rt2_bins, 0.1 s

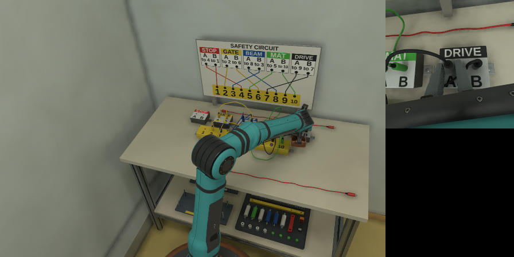R 787 -256 62, 64 11 -76, 17 -99 0, 20. Base. Camera -440 -353 1150, 66 38 -66, 39 -91 -14

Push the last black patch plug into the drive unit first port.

0 128 128 128 128 128 128 191 128 128 128
